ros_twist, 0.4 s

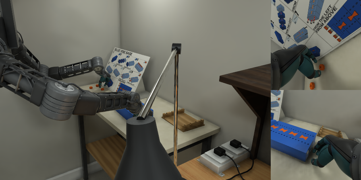R 633 -156 27, -7 36 -93, 98 20 1, 20, tips 15 29 124, 24 64 125, 6 64 125, -10 40 66. L 563 427 37, -24 34 -91, -82 -57 0, 18, tips 15 -24 124, 15 -70 126, 6 -44 74, -10 -41 66. Base. Camera 271 -1178 595, 29 89 -34, 95 -31 0

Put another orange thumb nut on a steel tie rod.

right_twist: {linear: {x: 0.000, y: 0.000, z: 0.000}, angular: {x: 0.00, y: 0.00, z: 0.00}}
right_gripper: {position: 0.021}
right_thumb: {thumb_x: 0.000, thumb_y: 0.000, thumb_z: 0.000}
right_index: {index_x: 0.000, index_y: 0.000, index_z: 0.000}
right_middle: {middle_x: 0.000, middle_y: 0.000, middle_z: 0.000}
right_ring: {ring_x: 0.000, ring_y: 0.000, ring_z: 0.000}
left_twist: {linear: {x: -0.003, y: -0.001, z: -0.046}, angular: {x: -0.02, y: 0.01, z: 0.00}}
left_gripper: {position: 0.018}
left_thumb: {thumb_x: 0.000, thumb_y: 0.000, thumb_z: 0.000}
left_index: {index_x: 0.000, index_y: 0.000, index_z: 0.000}
left_middle: {middle_x: 0.000, middle_y: 0.000, middle_z: 0.000}
left_ring: {ring_x: 0.000, ring_y: 0.000, ring_z: 0.000}
cmd_vel: {linear: {x: 0.000, y: 0.000}, angular: {z: 0.000}}
